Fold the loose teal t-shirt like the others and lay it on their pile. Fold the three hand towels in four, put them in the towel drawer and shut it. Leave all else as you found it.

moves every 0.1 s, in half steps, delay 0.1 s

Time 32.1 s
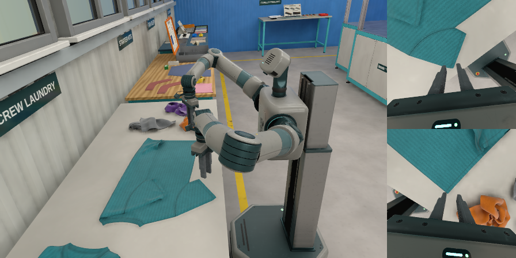C526 R484677618500600500449500586030e524596691 L501677495500600500561500580030e527599414

R507520491500452500500e488516497 L505520486500550500500
R505522492500452500500 L503520486498550500500
R506522494500452500500 L503522490498550500500
R506524494500454500500 L503524492500550500500
R506526496500456500500 L503526492500548500500
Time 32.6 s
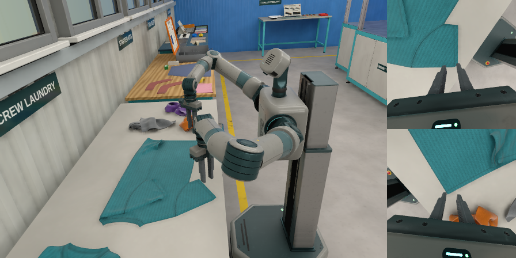C526 R485681616500600500423500564030e522599691 L502681492500600500584500554030e527604411

R504526496500458500500 L506526494500546500500
R504526498500460500500 L504526494500544502500
R502526500500460500500 L504526496500542502500
R502528500498462500500e492518501 L502528498500540500500e494514498
R502532500498464500500 L502530500500538500500
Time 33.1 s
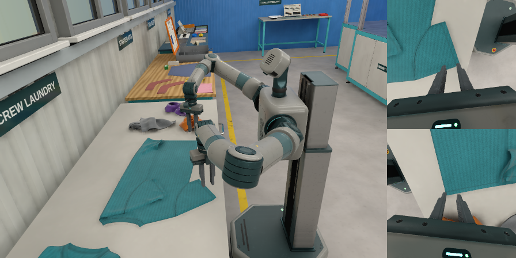C526 R486687615500600500408500539030e520604691 L502687490500600500597500524030e527608410

R502542500500468502500 L502540502500536500500
R502552500500470502500 L502552500500534500500
R502564500500470500500 L502564500500532500500
R502566500500472500500 L502566500500530500500
R504550500500480500500 L502550500
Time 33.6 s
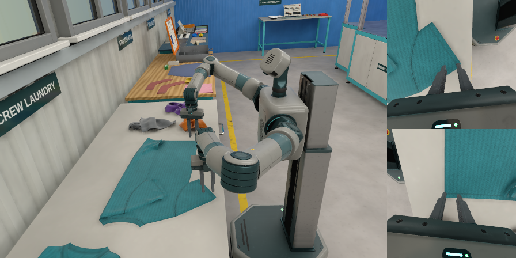C526 R486697615500600500402500518030e517610691 L502697490500600500600500500030e524614410

L502528500500512502500
L502508502
hold
hold
hold
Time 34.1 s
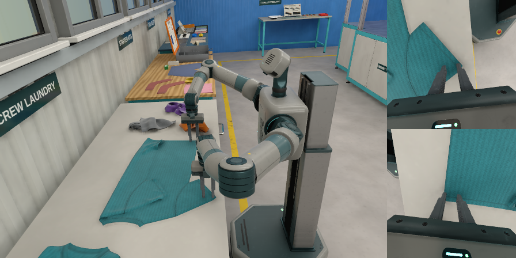C526 R486702615500600500401500511030e516612691 L502702490500600500600500493030e524616410

R500500500
hold
R502502500 L502500500
R502504502 L502502500
R502504502 L502504500
R502504502500500500494 L502504500500500500494
R500504500 L500504500
